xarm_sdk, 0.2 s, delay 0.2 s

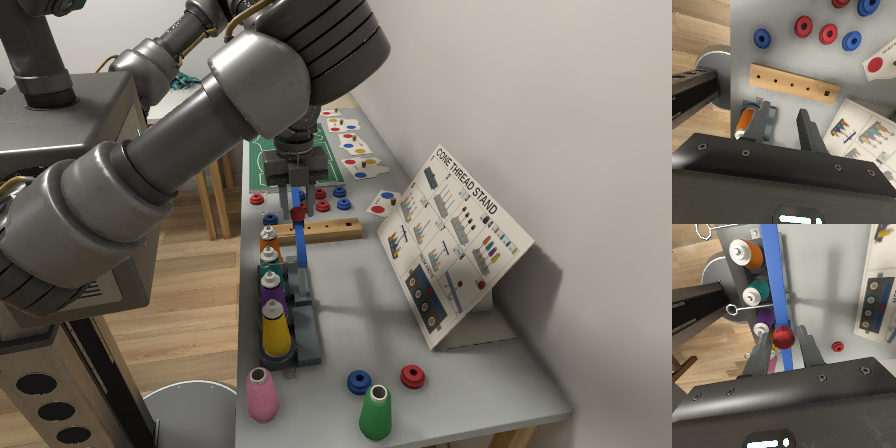R 394 -29 261, 0 0 -100, 100 -3 0, 36. L 439 240 242, 0 0 -100, 100 -9 0, 38. Base. Camera 291 -661 675, 22 79 -57, 96 -27 1
right.set_servo_cartesian([394.3, -28.5, 260.8, -179.8, 0.1, 88.5])
right.set_gripper_position(282)
left.set_servo_cartesian([438.6, 240.4, 241.6, -179.9, 0.0, 84.7])
left.set_gripper_position(297)
base.move(0.0, 0.0, 0.0)

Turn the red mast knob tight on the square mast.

right.set_servo_cartesian([393.6, -28.6, 261.0, -179.7, 0.1, 141.4])
left.set_servo_cartesian([438.7, 240.2, 241.6, -179.9, 0.0, 84.7])
